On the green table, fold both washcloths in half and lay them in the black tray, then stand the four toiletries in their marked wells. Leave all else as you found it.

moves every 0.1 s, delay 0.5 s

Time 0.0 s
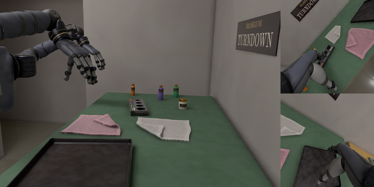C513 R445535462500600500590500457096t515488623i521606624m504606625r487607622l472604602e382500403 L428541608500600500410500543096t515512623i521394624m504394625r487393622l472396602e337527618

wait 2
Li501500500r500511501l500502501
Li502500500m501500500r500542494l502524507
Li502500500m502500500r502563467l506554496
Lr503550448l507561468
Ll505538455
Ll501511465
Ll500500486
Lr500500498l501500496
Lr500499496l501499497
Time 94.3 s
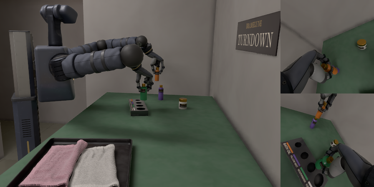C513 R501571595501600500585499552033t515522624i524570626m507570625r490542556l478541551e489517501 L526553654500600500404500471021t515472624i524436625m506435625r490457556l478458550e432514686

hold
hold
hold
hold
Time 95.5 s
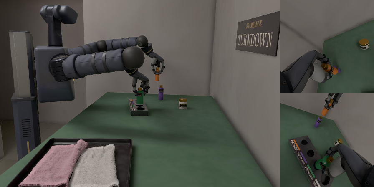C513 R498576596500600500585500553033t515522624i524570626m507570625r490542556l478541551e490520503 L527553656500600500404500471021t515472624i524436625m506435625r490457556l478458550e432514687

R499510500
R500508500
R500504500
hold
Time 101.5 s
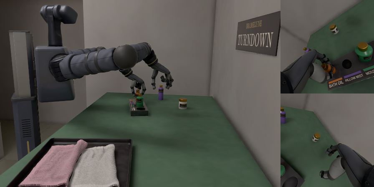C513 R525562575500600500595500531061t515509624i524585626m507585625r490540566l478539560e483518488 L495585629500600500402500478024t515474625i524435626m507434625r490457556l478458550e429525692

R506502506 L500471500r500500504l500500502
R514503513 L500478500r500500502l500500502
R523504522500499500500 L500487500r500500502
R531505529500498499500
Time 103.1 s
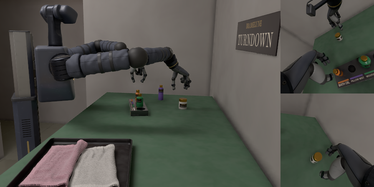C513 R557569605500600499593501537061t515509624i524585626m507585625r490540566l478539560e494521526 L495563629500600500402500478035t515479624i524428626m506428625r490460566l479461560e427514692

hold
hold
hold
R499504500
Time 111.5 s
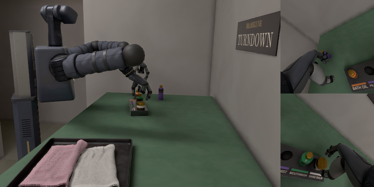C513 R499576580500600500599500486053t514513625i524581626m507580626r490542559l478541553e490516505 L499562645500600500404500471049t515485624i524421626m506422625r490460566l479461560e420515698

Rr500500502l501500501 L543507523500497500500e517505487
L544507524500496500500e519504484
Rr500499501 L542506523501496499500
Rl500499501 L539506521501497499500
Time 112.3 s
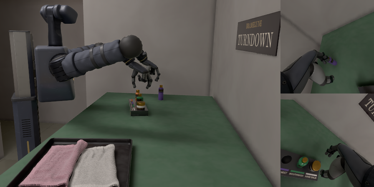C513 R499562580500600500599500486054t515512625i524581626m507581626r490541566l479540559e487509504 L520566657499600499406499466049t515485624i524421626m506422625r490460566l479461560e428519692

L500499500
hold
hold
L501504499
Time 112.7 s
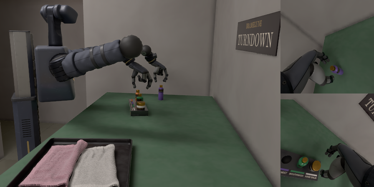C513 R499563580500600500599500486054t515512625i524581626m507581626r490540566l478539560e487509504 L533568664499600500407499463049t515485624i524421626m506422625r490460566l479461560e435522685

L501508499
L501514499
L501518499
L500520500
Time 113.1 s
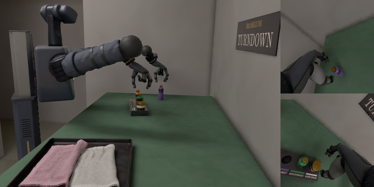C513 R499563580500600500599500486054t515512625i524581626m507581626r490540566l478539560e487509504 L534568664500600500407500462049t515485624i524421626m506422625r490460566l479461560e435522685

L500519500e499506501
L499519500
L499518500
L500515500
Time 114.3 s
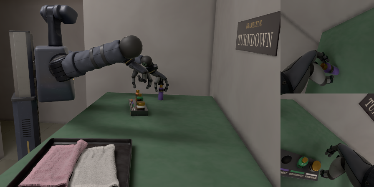C513 R499563580500600500599500486054t515512625i524581626m507581626r490540566l478539560e487509504 L534585664500600500407500462049t515485624i524421626m506422625r490460566l479461560e436530685

Lt500495500i500506500m500505500
Lt500496500i500506500m500505500
Lt500496500i500506500m500505500
Lt500496500i500506500m500505500
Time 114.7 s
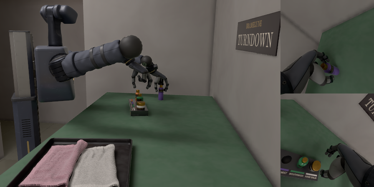C513 R499563580500600500599500486054t515512625i524581626m507581626r490540566l478539560e487509504 L534584664500600500407500462047t515484624i524422626m506422625r490460566l479461560e436530685

Lt500500499i500502500m500505500
Lt500496499i499502499m500501499
Lt501490498i499504499m500502499r500500498l500500498
Lt501485497i499506498m500503498r500500497
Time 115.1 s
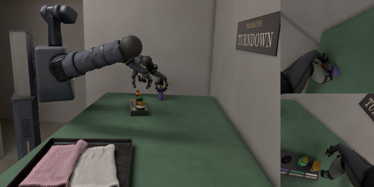C513 R499563580500600500599500486054t515512625i524581626m507581626r490540566l478539560e487509504 L534584664500600500407500462032t515477625i524430626m506429625r490460566l479461560e436530685

Lm500505498r500500497l501500497
Lt501487497i499508498m500506498r500500497
L500495500r500500497l501500498
L500488500r500500497l500500498
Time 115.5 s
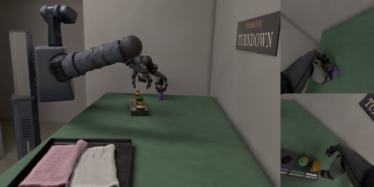C513 R499563580500600500599500486054t515512625i524581626m507581626r490540566l478539560e487509504 L534584664500600500407500462029t515478624i524433626m506433625r490460566l479461560e436530685

L500477500r500500497l500500498
L498469499
R502500497500499500500 L495466494500501500500r500499497l500499498e498481500
R505500493500497500500 L490469487500503500500
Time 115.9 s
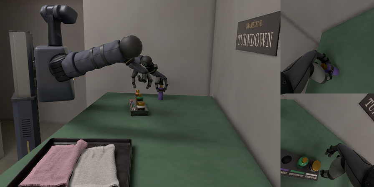C513 R499563580500600500599500486054t515512625i524581626m507581626r490540566l478539560e487509504 L534584664500600500407500462027t515475624i524433625m506432625r490460562l479461557e436530685

R510500486500495500500 L483475477500505500500
R515500481500494500500 L476480468500506500500r499499499l500499498
R517500479501493500500 L472483463500507500500
R518500479501492500500 L470484461500508500500e494486503
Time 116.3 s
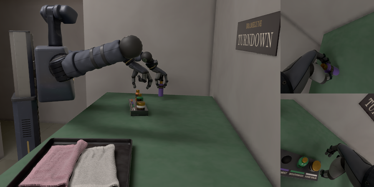C513 R499563580500600500599500486054t515512625i524581626m507581626r490540566l478539560e487509504 L534576664500600500407500462027t515475624i524434625m506433625r490460559l479460554e436526685

R518500478500492500500 L470485460500508501500t502487497r500498499
R518500478500492500500 L470485460500508501500
R519500478500492500500 L470487459499508501500
R519500478500492500500 L469489460499508501500
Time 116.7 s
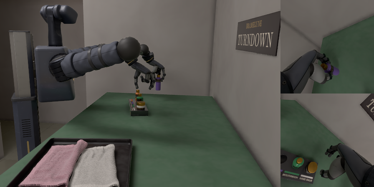C513 R503563575500600500600500492054t515512625i524581626m507581626r490540566l478539560e485511496 L527565655500600500405500468027t515475624i524434625m506433625r490459557l479459552e433520687

R518500479500492500500 L470495461500507500500e502491494
R516500480500493500500 L472504463500507500500e504493493
R514500483500494500500 L477518469500506501500
R511500487500495499500 L482529476500505501500
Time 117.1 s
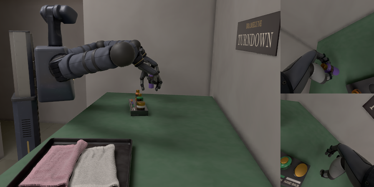C513 R511563566500600500600500504054t515512625i524581626m507581626r490540566l478539560e479516483 L515558637501600500402501479027t515475624i524434625m506433625r490457556l478459551e431514688

R508500492500497499500 L488534484499504500500
R505499495500498500500 L493531491499502500500
L496522496
L498513498
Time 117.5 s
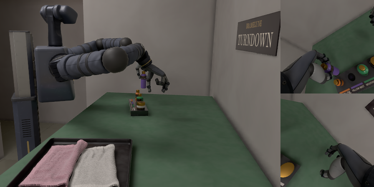C513 R519563557499600500599501516054t515512625i524581626m507581626r490540566l478539560e473520474 L502556621501600500400501490027t515475624i524434625m506433625r490457556l478459551e432511686

L500506499
L500502500
hold
hold
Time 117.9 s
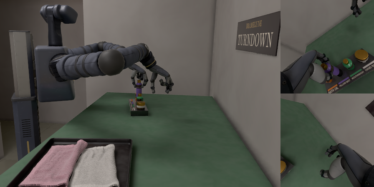C513 R523563553500600500598500521054t515512625i524581626m507581626r490540566l478539560e471521471 L496569613500600500400500496027t515475624i524434625m506433625r490457556l478459551e435517685

hold
hold
hold
L500502501
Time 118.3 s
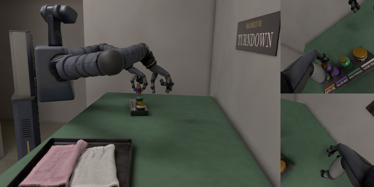C513 R523563552500600500598500522054t515512625i524581626m507581626r490540566l478539560e471521471 L496573612500600500400500496027t515475624i524434625m506433625r490457556l478459551e435519684

L501504501e500498499
L501507501
L501507501
L500509501
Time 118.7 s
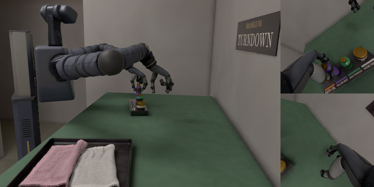C513 R523563552500600500598500522054t515512625i524581626m507581626r490540566l478539560e471521471 L496573612500600500400500496027t515475624i524434625m506433625r490457556l478459551e435519685

L500509500
L499510500
L499511500
L500510500
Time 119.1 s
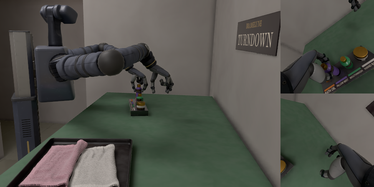C513 R523563552500600500598500522054t515512625i524581626m507581626r490540566l478539560e471521471 L496575613500600500400500496027t515475624i524434625m506433625r490457556l478459551e435519684

L500508500
L500504500
hold
hold
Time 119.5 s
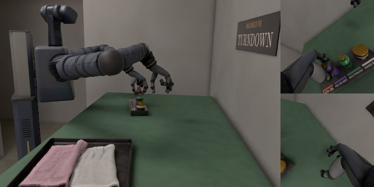C513 R523563552500600500598500522054t515512625i524581626m507581626r490540566l478539560e471521471 L496579613500600500400500496027t515475624i524434625m506433625r490457556l478459551e436522685

Lt500493499i499503499m500503499
L500499500t499500500i500501500m500501500
Lt500501500i500498500m500498500
L500497500t500502500i500497500m500497500
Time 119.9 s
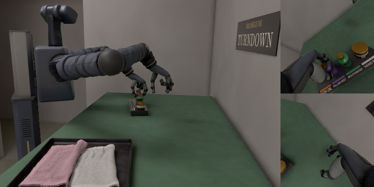C513 R523563552500600500598500522054t515512625i524581626m507581626r490540566l478539560e471521471 L496583613500600500400500496027t515475624i524434625m506433625r490457556l478459551e436524685

L500494500t501503500i500496500m500496500
L500489500t500505500i500494500m500495500r500501502l500501501
L500481500t500503500r500503503l501503503
L499473500r500501505l501502505
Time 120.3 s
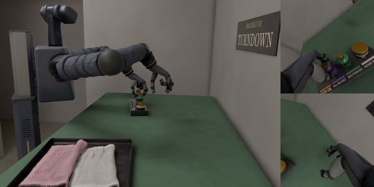C513 R523563552500600500598500522054t515512625i524581626m507581626r490540566l478539560e471521471 L496582613500600500400500496028t515476624i524433625m506432625r490457556l478459551e436524685

L498470500m500499500r500501503e496482500
L495470500r500500502e495480500
L487472500r500500502l500500502
L477476499r500500502
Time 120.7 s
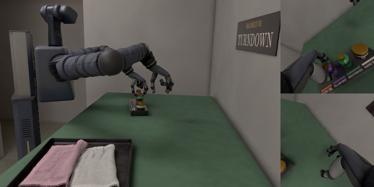C513 R523563552500600500598500522054t515512625i524581626m507581626r490540566l478539560e471521471 L496580613500600500400500496036t515480624i524428626m506428625r490457556l478459551e436523685

L470480499r500500502l500500502
L467482499r500500502
L473487499r500500502l501500502
L482492499r500500502
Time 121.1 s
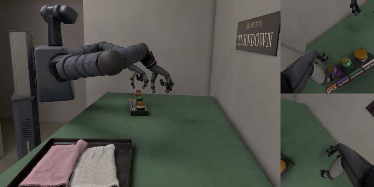C513 R523563552500600500598500522054t515512625i524581626m507581626r490540566l478539560e471521471 L495568613500600500400500496040t515481624i524426626m506426625r490459561l479461556e434515685

L491496500
Lr500501501
hold
hold
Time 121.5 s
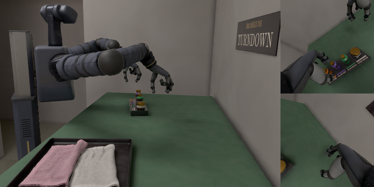C513 R523563552500600500598500522054t515512625i524581626m507581626r490540566l478539560e471521471 L484559612500600500400500496040t515481624i524425626m506425625r490459563l478461558e430510688

hold
hold
hold
hold
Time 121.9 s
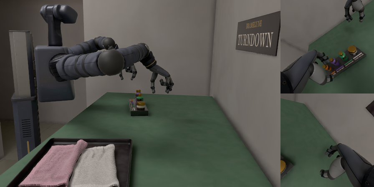C513 R523563552500600500598500522054t515512625i524581626m507581626r490540566l478539560e471521471 L479556612500600500400500496040t515481624i524425626m506425625r490459565l479461559e428508689

hold
hold
hold
hold
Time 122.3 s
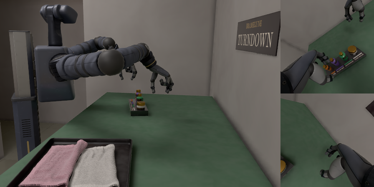C513 R523563552500600500598500522054t515512625i524581626m507581626r490540566l478539560e471521471 L479556612500600500400500496040t515481624i524425626m506425625r490460566l479461559e428508689

hold
hold
hold
L500500500
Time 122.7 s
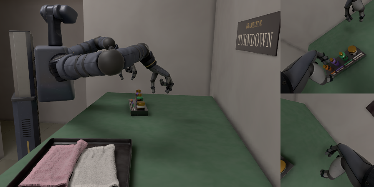C513 R523563552500600500598500522054t515512625i524581626m507581626r490540566l478539560e471521471 L479556612500600500400500496040t515481624i524425626m506425625r490460566l479461559e428508689

hold
hold
hold
hold
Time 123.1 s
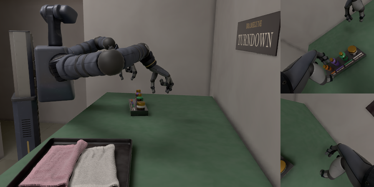C513 R523563552500600500598500522054t515512625i524581626m507581626r490540566l478539560e471521471 L479556612500600500400500496040t515481624i524425626m506425625r490460566l479461559e428508689

done
